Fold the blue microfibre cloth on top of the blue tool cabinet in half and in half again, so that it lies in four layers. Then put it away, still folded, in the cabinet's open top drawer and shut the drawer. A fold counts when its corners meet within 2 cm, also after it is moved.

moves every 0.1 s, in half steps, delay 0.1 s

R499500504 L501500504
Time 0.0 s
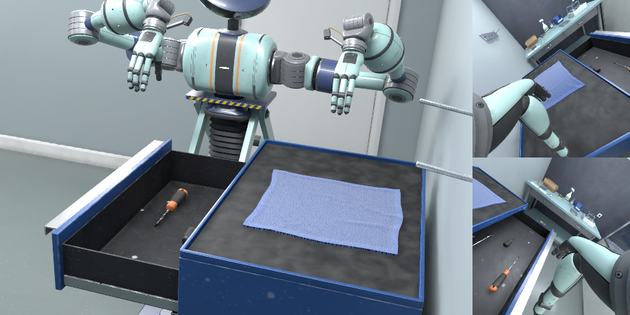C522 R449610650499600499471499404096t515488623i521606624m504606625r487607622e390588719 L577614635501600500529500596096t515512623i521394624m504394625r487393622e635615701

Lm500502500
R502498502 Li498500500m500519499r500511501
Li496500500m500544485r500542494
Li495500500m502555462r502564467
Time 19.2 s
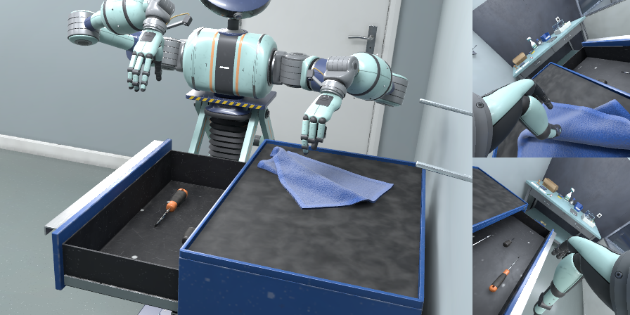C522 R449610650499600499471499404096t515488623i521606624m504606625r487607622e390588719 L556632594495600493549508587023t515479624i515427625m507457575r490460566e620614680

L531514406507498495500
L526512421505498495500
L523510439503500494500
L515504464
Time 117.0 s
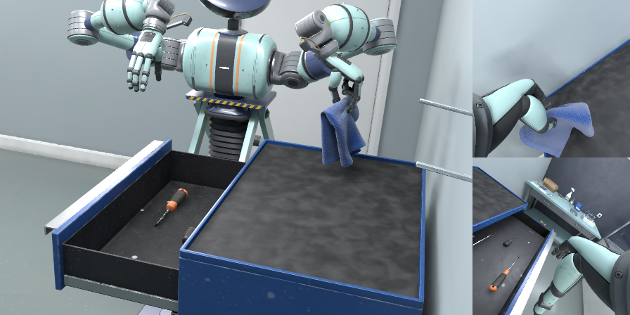C522 R449610650499600499471499404096t515488623i521606624m504606625r487607622e390588719 L576611614500600500404500530001t512463623i516440624m506455563r490457555e608576683

hold
hold
hold
hold
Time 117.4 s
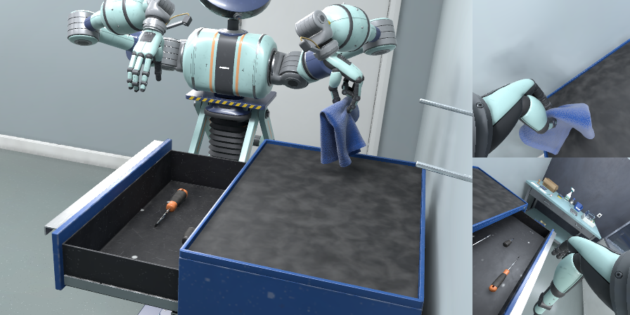C522 R448610650500600499471499404096t515488623i521606624m504606625r487607622e390588719 L576611614500600500404500530001t512463623i516440624m506455563r490457555e608576683

hold
hold
hold
hold
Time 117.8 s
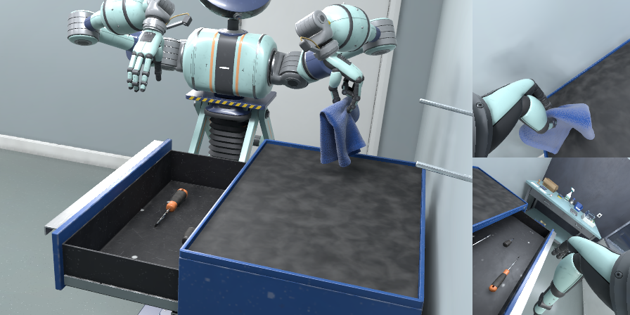C522 R448610650500600499471499404096t515488623i521606624m504606625r487607622e390588719 L576611614500600500404500530001t512463623i516440624m506455563r490457555e608576683

hold
hold
hold
hold
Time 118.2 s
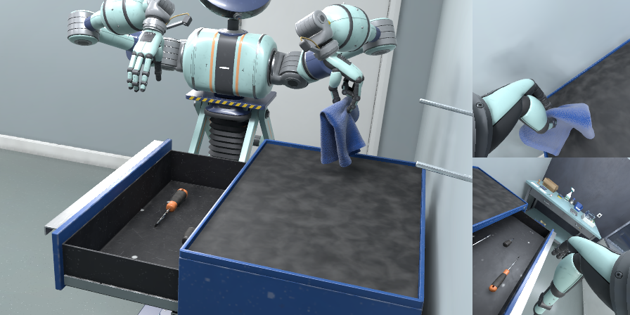C522 R448610650500600499471499404096t515488623i521606624m504606625r487607622e390588719 L576611614500600500404500530001t512463623i516440624m506455563r490457555e608576683

hold
hold
hold
hold
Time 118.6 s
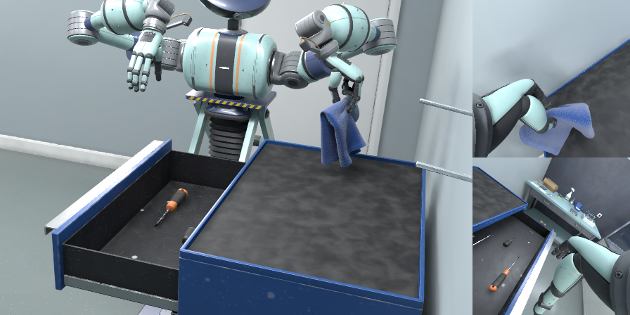C522 R448610650499600499471499404096t515488623i521606624m504606625r487607622e390588719 L576611614500600500404500530001t512463623i516440624m506455563r490457555e608576683

hold
L500516502
L500534500
L508544499500498502500
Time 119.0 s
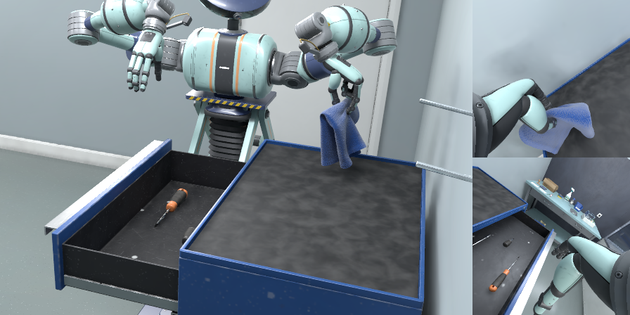C522 R448610650500600499471499404096t515488623i521606624m504606625r487607622e390588719 L575614614500600500404500530001t512463623i516440624m506455563r490457555e608576683

L519542495501498506500
L536536490504500513500
L553532487505500519500
L561530487506500521500e516526499
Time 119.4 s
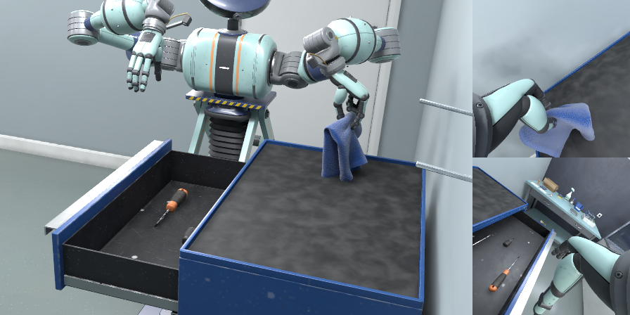C522 R448610650500600499471499404096t515488623i521606624m504606625r487607622e390588719 L580622612494600502405493529001t512463623i516440624m506455563r490457555e612582683

L562532485507500519500e511524498
L557534486505500519500e507524493
L553538487505500517500
L551536487505500517500
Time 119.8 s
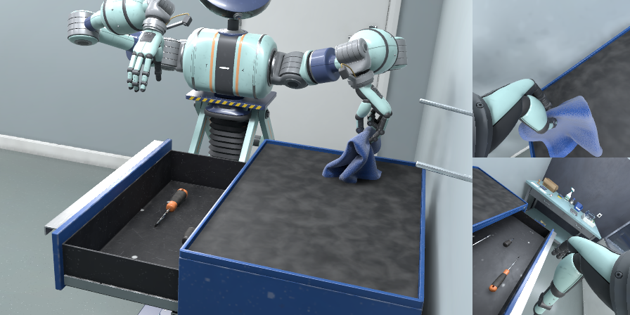C522 R448610650500600499471499404096t515488623i521606624m504606625r487607622e390588719 L593631608478597507407477528001t512464623i516441624m506455563r490457555e621590687

L551540489505500517500
L546538490503500515500
L540536493504500513500
L536534494502500511500
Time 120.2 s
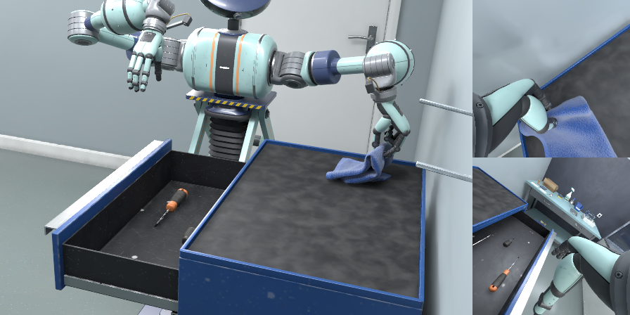C522 R449610650499600499471499404096t515488623i521606624m504606625r487607622e390588719 L602638605468594510410466528001t512464623i516441624m506455563r490457555e623595688

L534534494503500509500
L529532495503500507500
L525528496501500506500
L518514499t503495499i501504499m500500502r500501502
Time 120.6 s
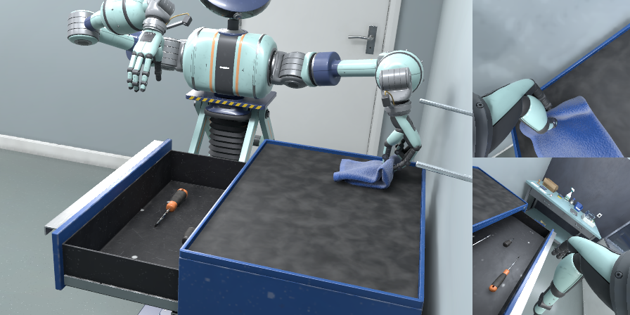C522 R449610650500600499471499404096t515488623i521606624m504606625r487607622e390588719 L608645603462592512412460527001t513464623i516441624m506455563r490457555e625598688

L512500502t502514501i499486501m500500504r500501505
L508494503t503526501i499474501m500503508r500502510
L506494503t502528500i499473500m500501509
L506494501i500483500m500500507
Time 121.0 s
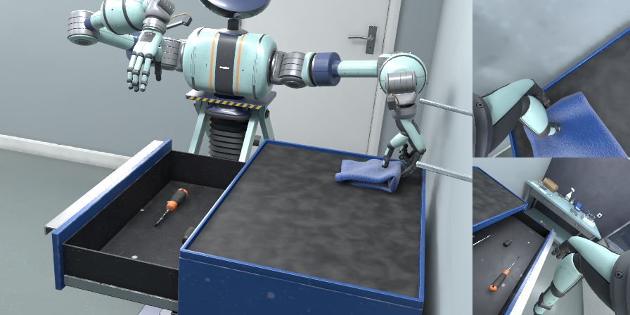C522 R448610650500600499471499404096t515488623i521606624m504606625r487607622e390588719 L611646603461591511413459527026t515481625i515423625m507457569r490459563e625600688

L508494501502500500500t500507500i500495500
L508494503t500501500
L506494503t500499500
L508494503
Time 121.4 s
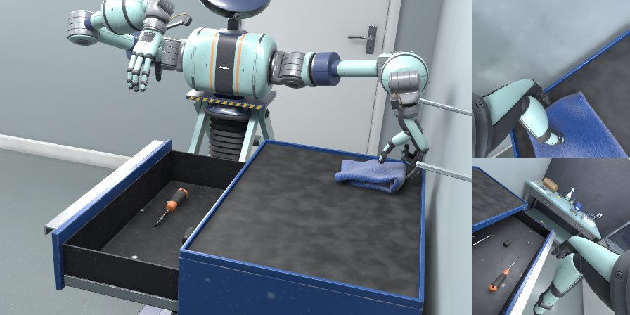C522 R448610650500600499471499404096t515488623i521606624m504606625r487607622e390588719 L612645602461591512413459527044t515494624i515413625m507456574r490459566e624599687

L508494501
L508494501
L506494503
L508494503e477488480
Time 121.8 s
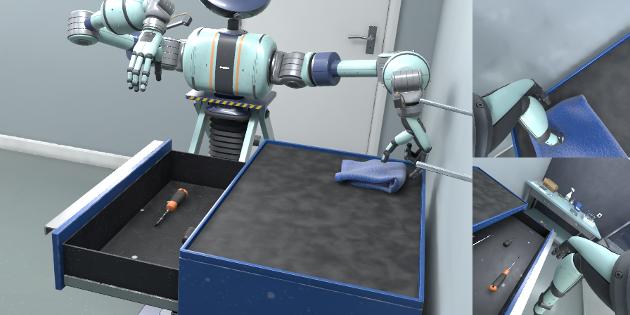C522 R449610650499600499471499404096t515488623i521606624m504606625r487607622e390588719 L613644602461591512413459527043t515493624i515413625m507456574r490459566e624599687

L508494503
L508494503
L506496503
L504496503
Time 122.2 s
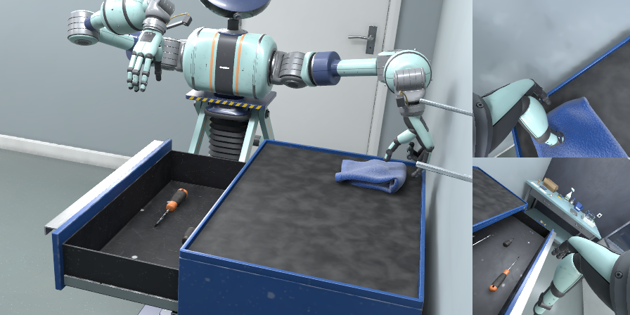C522 R448610650499600499471499404096t515488623i521606624m504606625r487607622e390588719 L615644601461591512413459527043t515493624i515413625m507456574r490459566e624598687

hold
hold
hold
L503474505497500495500
L503450507496500491500
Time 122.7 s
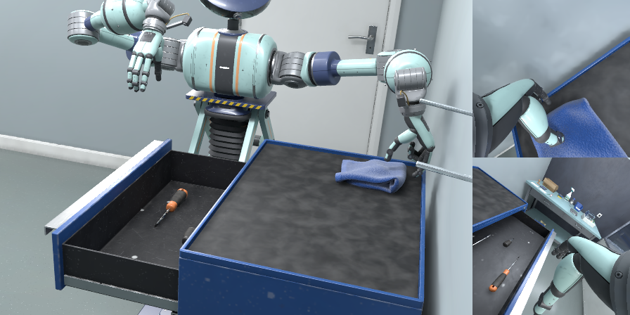C522 R448610650500600499471499404096t515488623i521606624m504606625r487607622e390588719 L615643601461591512413459527043t515493624i515413625m507456574r490459566e624598687

L498436512494498487500
L492440521495500485500t500498500i500502500
L487458526495514485500t500499500i500501500
L486480530492526486500t500494500i500506500
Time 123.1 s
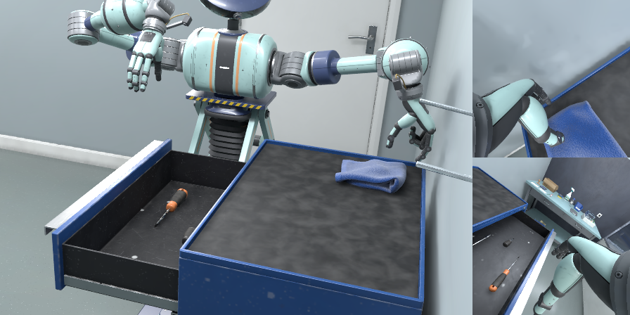C522 R448610650500600499471499404096t515488623i521606624m504606625r487607622e390588719 L615632603469595508409468528043t515493624i515414625m507456574r490459566e624594688

L481496539492532488500t500499500i500501500e515506517
L475500548492534488500t500499500i500501500
L472502552492534488500t500493500i500507500m500500499r500500499
L470502552492534488500t500499500i500501500m500500501r500500501
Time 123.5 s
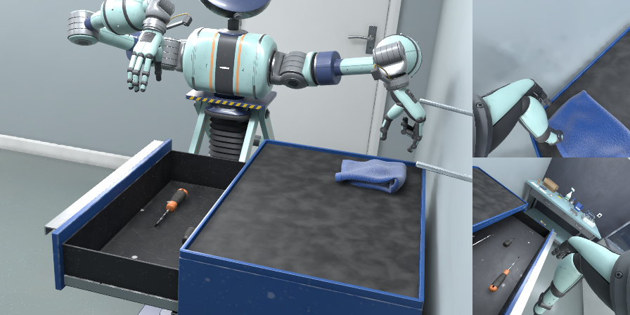C522 R449610650499600499471499404096t515488623i521606624m504606625r487607622e390588719 L611630610481598508415479549039t515490624i515417625m507456574r490459566e630598696

L470502552492534488500t500497500i500504500m500501500r500501500
L472502552492534488500t500503500i500497500m500500501r500500501
L472504552492534488500t500502500
L473502550492532488500
